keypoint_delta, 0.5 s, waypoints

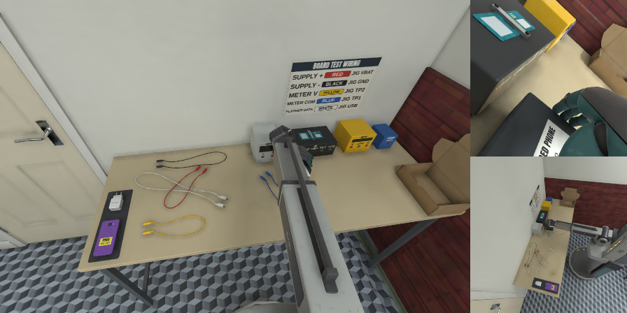R 288 776 704, 1 100 0, 98 -1 17, 93, tips 15 -19 118, 21 111 115, 4 112 119, -12 112 116, -29 101 99. Base. Head 0 46. Camera 849, 0 72 69, 100 0 0

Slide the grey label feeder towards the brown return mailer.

R523498481498499500499500499t499520505i500484506m500492502r500494502l500501500 B500499500 E499500
